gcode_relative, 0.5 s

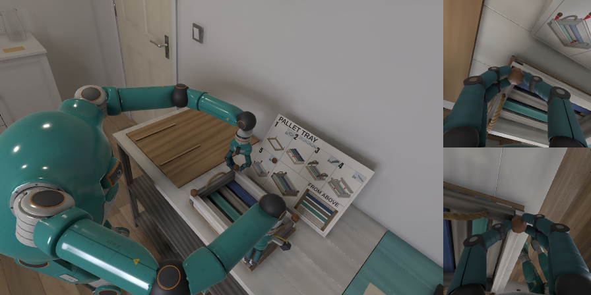R 600 -253 905, -1 -1 -100, -59 -81 1, 17, tips 0 -17 145, 12 16 147, -12 19 147. L 611 126 905, 0 1 -100, 84 -54 -1, 17, tips 0 17 145, 12 -17 147, -12 -17 146. Base. Camera 363 -626 1683, 17 74 -66, 99 -13 10

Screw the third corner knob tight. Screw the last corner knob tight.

T1 G91 G1 X0.4 Y-1.1 Z-0.2 A0.5 B-1.0 C-59.4 S2.5
T1 M100 (thumb) 0.0 -1.2 0.1
T1 M100 (index) 0.0 1.1 0.0
T1 M100 (middle) 0.0 1.1 0.1
T2 G91 G1 X-1.5 Y0.1 Z-0.1 A-0.4 B0.1 C-58.1 S2.7
